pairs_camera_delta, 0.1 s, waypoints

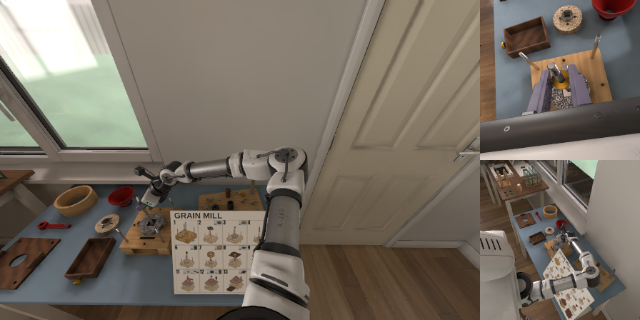R -376 169 640, -71 56 42, 0 -60 80, 23. Base. Camera 722, 0 -80 -60

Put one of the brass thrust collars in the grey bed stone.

position x=+0 y=+56 z=+42 rotation rx=+0.1 ry=+0.4 rz=+0.4 grip=-23 | base forward=+1 left=+0 turn_left=+0.0
